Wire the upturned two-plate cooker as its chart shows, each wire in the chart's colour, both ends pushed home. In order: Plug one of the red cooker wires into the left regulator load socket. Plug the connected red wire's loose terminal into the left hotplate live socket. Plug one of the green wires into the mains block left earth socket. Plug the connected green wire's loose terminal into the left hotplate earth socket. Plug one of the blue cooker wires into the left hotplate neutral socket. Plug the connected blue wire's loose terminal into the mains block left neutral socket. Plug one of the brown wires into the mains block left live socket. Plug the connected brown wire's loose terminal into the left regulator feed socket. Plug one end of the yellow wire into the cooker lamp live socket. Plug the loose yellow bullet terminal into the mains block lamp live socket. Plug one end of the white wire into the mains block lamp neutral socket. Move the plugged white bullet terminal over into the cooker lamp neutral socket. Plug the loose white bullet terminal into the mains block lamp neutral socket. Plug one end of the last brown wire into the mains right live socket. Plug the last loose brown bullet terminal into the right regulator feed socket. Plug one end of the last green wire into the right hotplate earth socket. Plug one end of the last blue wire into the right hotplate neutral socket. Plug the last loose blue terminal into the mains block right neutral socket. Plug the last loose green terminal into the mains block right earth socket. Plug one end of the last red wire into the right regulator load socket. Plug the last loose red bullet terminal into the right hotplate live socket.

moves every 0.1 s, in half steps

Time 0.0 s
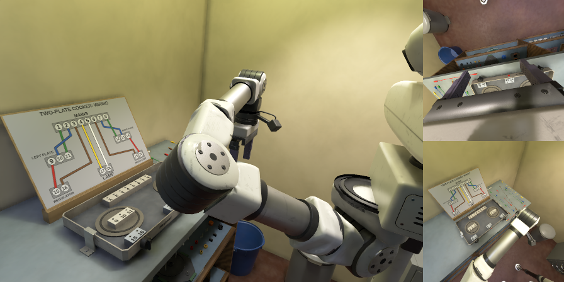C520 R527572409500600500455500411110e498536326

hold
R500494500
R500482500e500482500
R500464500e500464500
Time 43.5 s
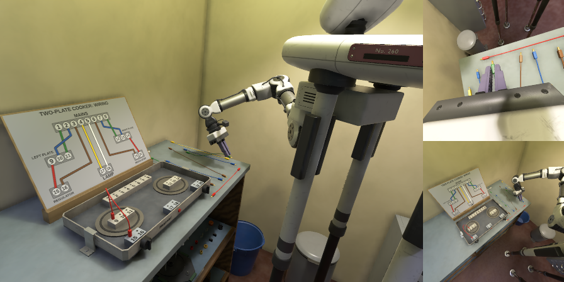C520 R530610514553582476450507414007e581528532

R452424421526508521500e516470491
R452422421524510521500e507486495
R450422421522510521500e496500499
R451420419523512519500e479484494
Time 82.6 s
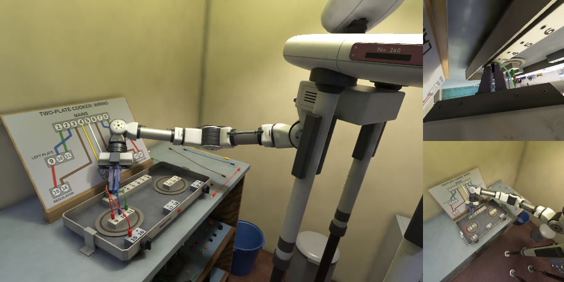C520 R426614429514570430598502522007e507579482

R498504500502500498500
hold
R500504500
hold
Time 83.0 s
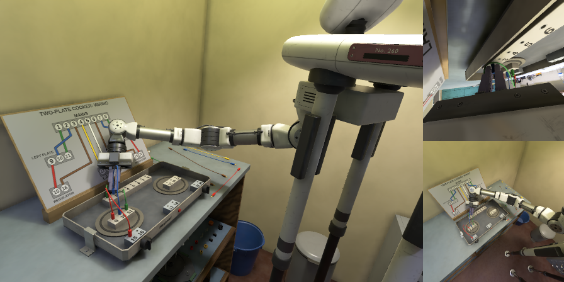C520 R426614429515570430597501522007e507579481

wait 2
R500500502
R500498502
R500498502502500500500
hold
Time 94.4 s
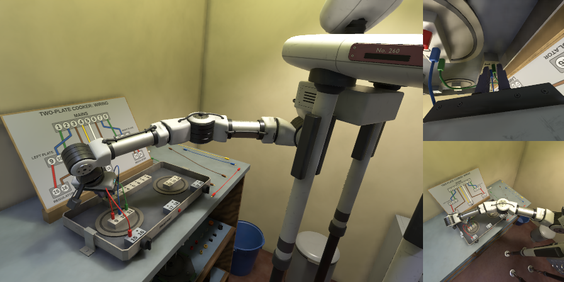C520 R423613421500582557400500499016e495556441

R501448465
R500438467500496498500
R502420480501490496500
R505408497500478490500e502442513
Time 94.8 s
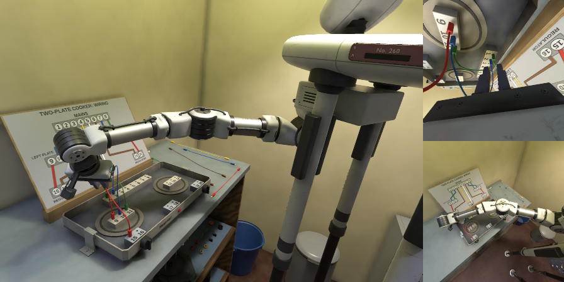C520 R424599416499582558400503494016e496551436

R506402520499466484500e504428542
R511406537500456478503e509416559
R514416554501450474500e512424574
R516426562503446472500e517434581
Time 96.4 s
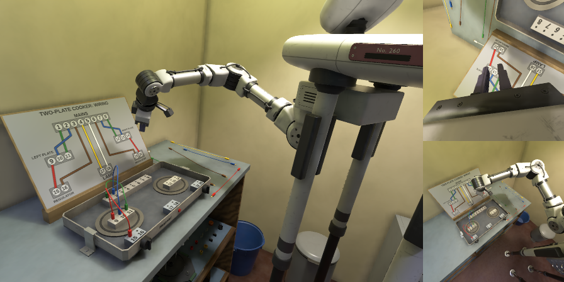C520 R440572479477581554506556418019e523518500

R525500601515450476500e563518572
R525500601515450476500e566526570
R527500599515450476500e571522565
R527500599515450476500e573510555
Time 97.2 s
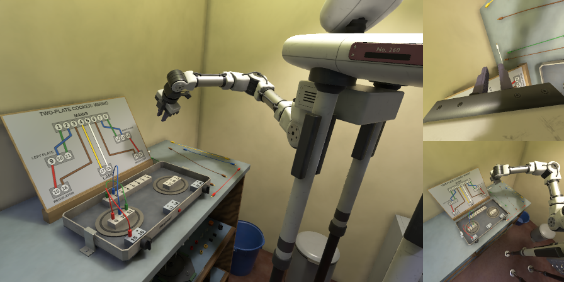C520 R450572518466579552571558459022e551527524

R526508597523450476500
R525514592523448476500
R523528588523446476500e562506518
R523542582525446476500e556508515
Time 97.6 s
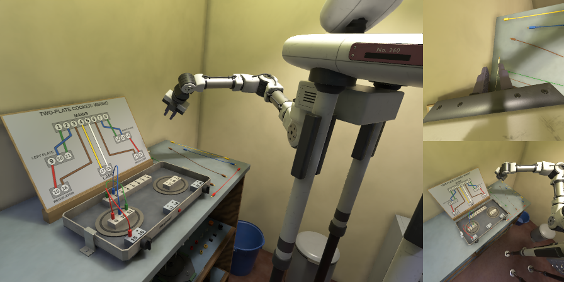C520 R455576537460577550588548496022e564528529

R521556571527446475500
R517568560529448475500
R513580549529450477500
R512588543527452479500
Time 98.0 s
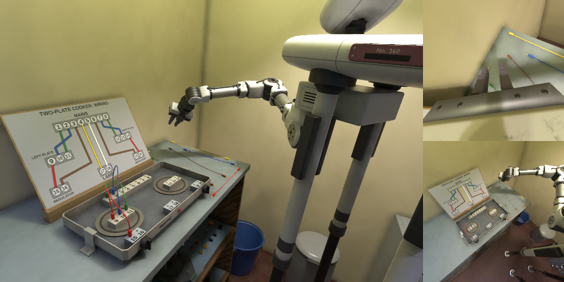C520 R458588547456574550589532531022e572532532

R511592537527452479500e515528509
R510594534527454479500e513522507
R507588528526458481500
R507580526523464484500
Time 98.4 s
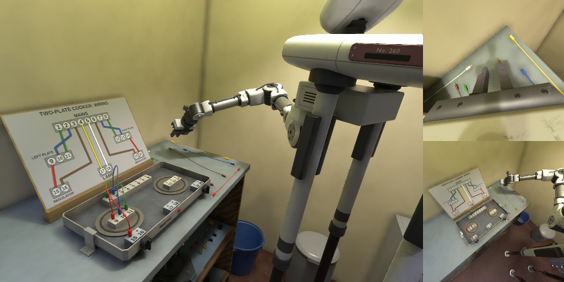C520 R460608555450572548576509565022e575537534

R504568521519472487500
R500558518514480491500
R495552513507488495500
R494548511
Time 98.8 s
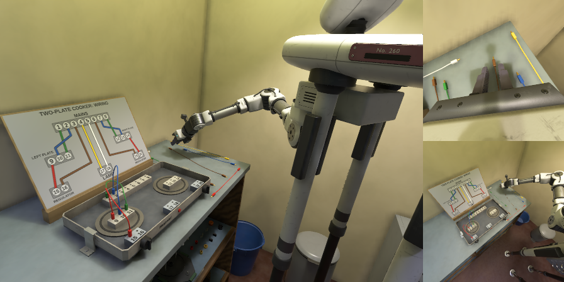C520 R460619558448571548567499574022e574543534

R495530507
hold
hold
hold
hold
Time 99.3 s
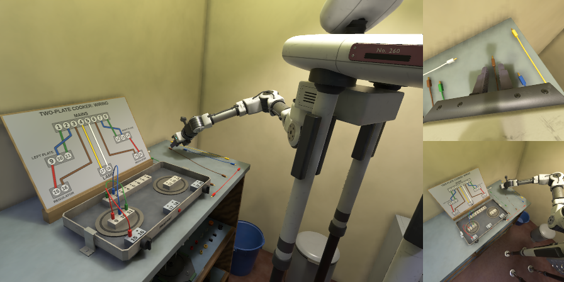C520 R459622559448571548567499574022e573546535

R495508507502500498500
R487518512
R480526517
R480526517
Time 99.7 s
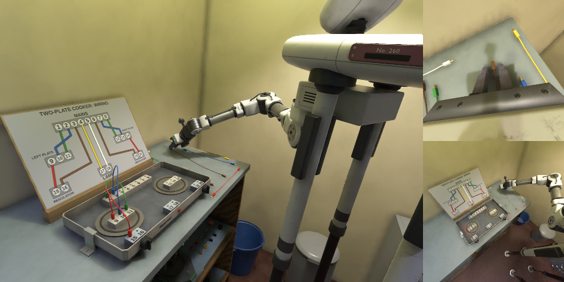C520 R457626561448571548567498574022e570548534

R485520515
R488516510
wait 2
R500502502500500500478
hold
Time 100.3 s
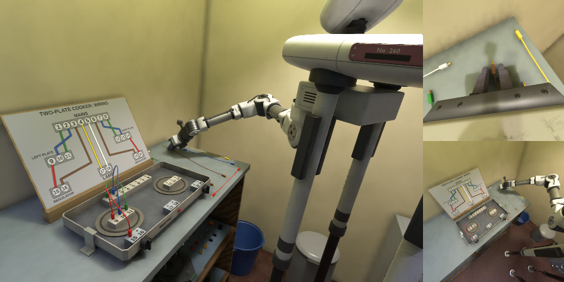C520 R455628563448571548567498574022e568551534

hold
hold
hold
hold
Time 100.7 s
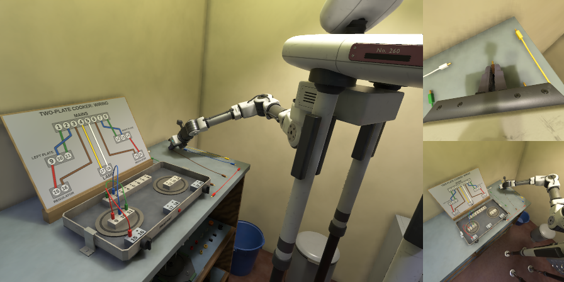C520 R454628563448571548567499574007e567551534

hold
hold
R500480500498500500500
R498458498494502497500
R496442489487502493500
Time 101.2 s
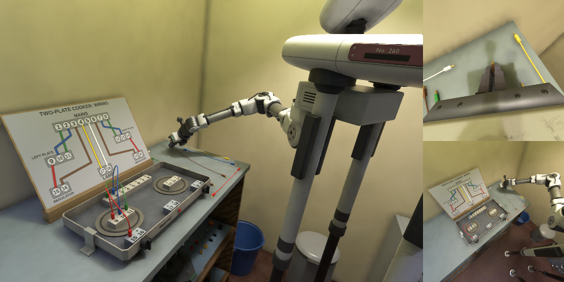C520 R455624563449572547567499574007e568548534

R495442475480502490500e487442491
R492442458470504486500e480444488
R488444438463508482500e470456486
R484450417455510479500e462470484
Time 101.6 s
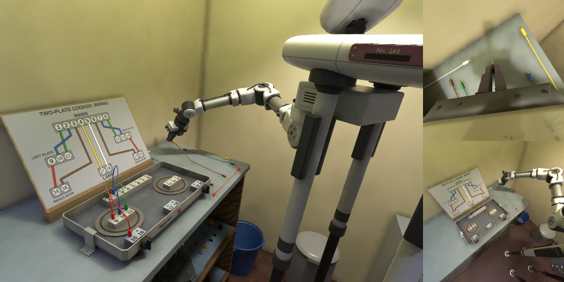C520 R453612553459585532571508570007e564538532

R482458405454512477500
R482472395457516479500
R481482388461520480500
R480490386465524483500e445498479
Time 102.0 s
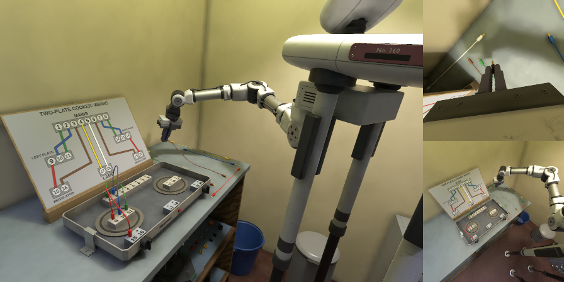C520 R449606532474596509580516558007e555536528

R480492386468528486500e445494477
R480494384474530487500
R480494384476532489500
R480494384475532491500e457504479
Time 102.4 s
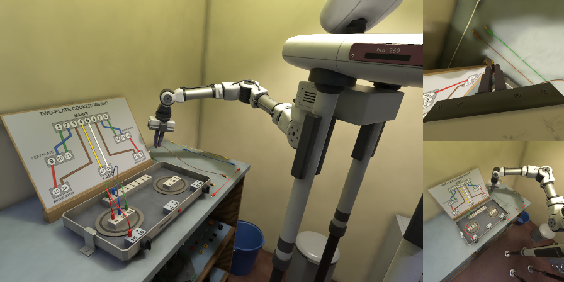C520 R445605510483598496592517536007e545535524

R480496386473532493500e461504480
R480496386473530493500e465506481
R480496386471530492500e465510481
R480494384467526491500e469520484
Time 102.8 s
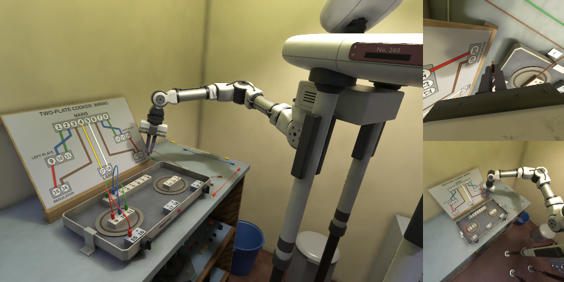C520 R441604487486597481598517513007e537536520

R480494386463524493500e467524483
R479494388461520492500
R479492390457518492500
R480490392451514488500
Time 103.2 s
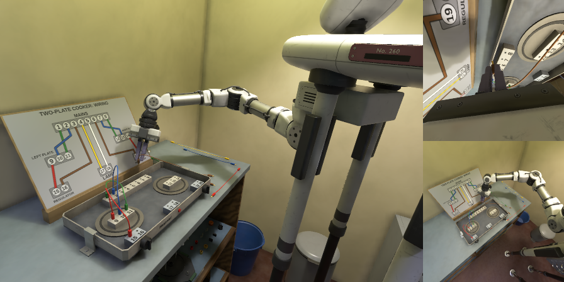C520 R437602464487589457599512495007e531543517

R482492397449512488500e476564487
R484508403453508489500e474564485
R484526413461506492500e477564481
R484540427474502495500
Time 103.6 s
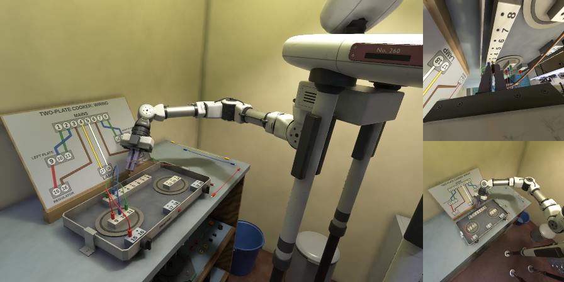C520 R435604447490575434599502488007e526555513

R479540443
R477530451496500499500
R478518457
R485506475
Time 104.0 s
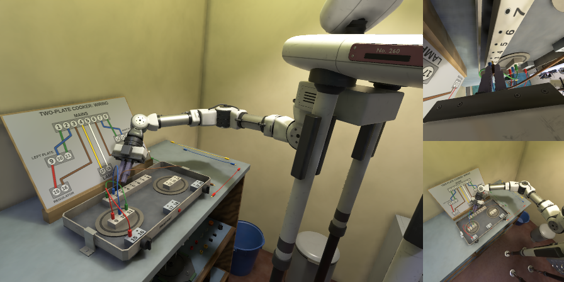C520 R430610436491571430599500488007e520562507

R494502491
hold
hold
hold
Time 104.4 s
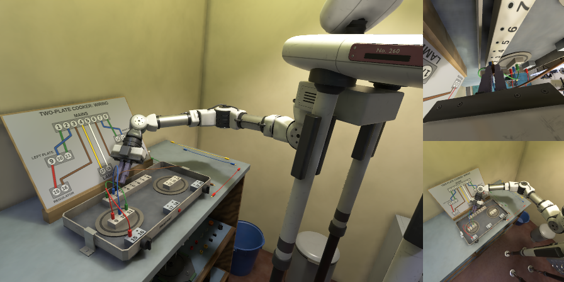C520 R430610435491571430599501488007e520562507

R502504500
R502510500
R502514500e500500500
R500514500
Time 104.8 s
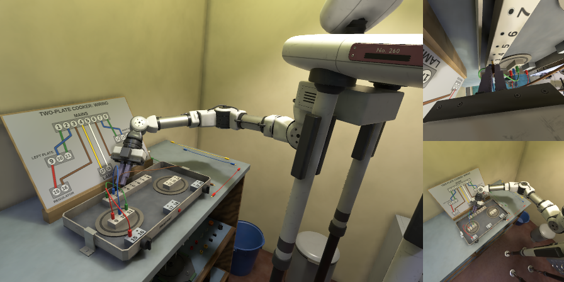C520 R430612435491571430599501488007e520563507

R500512500
R500512500
R500514500
R500518500
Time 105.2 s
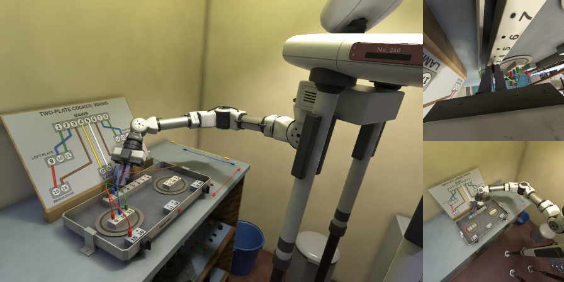C520 R430613435491570429599501488007e520563507

R500522500
R500526500
R500528500
R500532500
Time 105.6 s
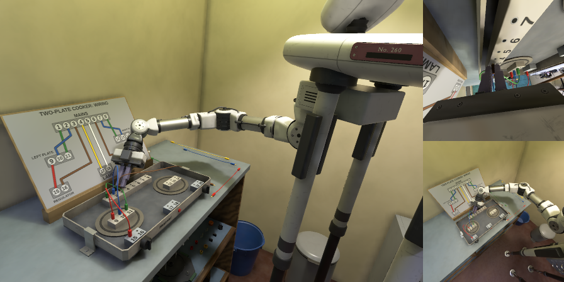C520 R430615435490570429599501488007e520565506

R500534500
R500534500
R498502500502500498500
hold
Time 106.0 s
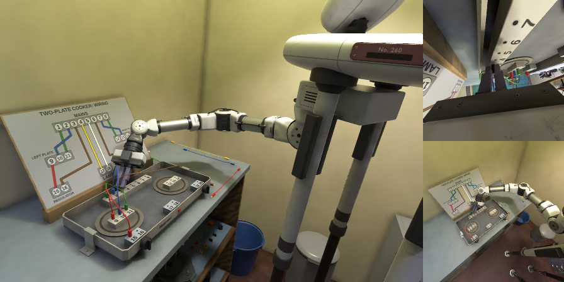C520 R430615435491569429599501488007e520566506

hold
hold
hold
hold
R500500500504500501500
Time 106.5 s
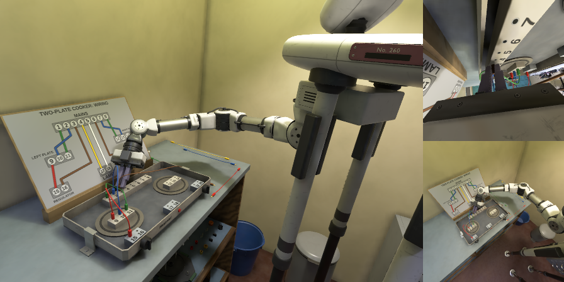C520 R430615435491570429599501488007e520565506

R500498500
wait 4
R500496500
hold
hold
R500500500
hold
hold
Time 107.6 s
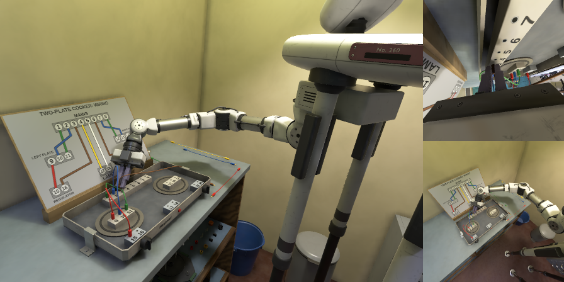C520 R430615435491571430599501488007e520565506

hold
R500500500500500500510
R500500500500500500509
hold
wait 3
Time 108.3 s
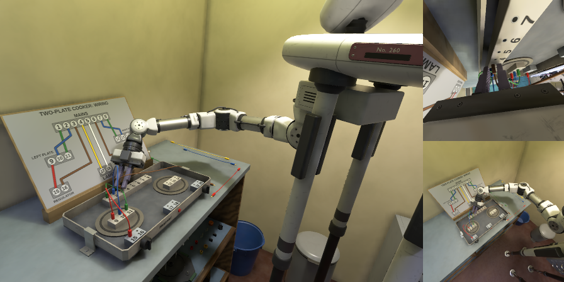C520 R430615435491571430599501488016e520565506

R501492504
R503474515499502496500
R507456526500506492500
R516452532499512484500
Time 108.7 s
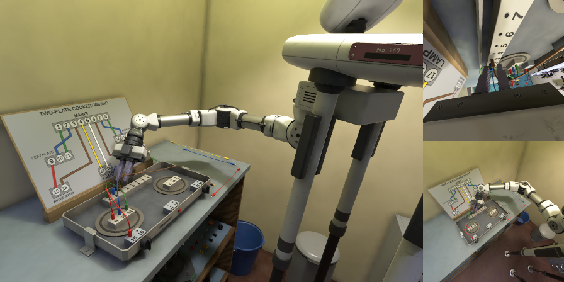C520 R431609439491571431599498485016e520563507

R530454532499518475504e520462524
R546458534499526463500e527456530
R558462536499532453507e534450533
R570474540501538445500
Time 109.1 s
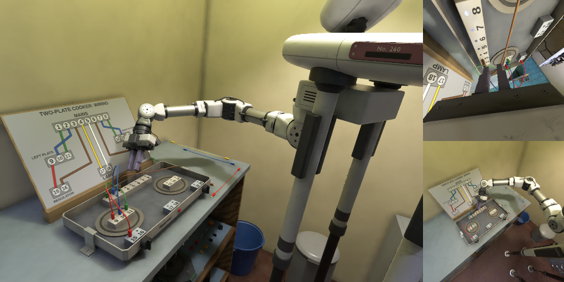C520 R440601446497573431590472467020e526554513

R573478543503540444508
R577488542505540442500e547456532
R577490542505540442500e548452528
R579496544507540442500e548456526
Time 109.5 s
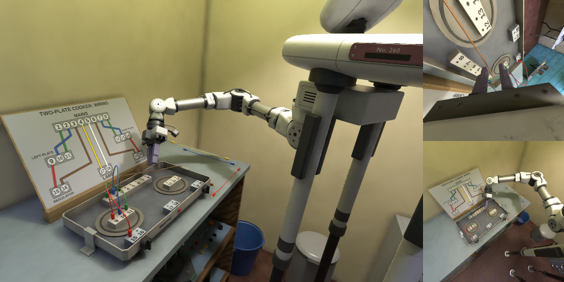C520 R456599454507574433560443443024e535545520

R579498546509540445503e550468526
R579500544509540445500e546476523
R579500544511542443500e550488524
R577500544513542443500
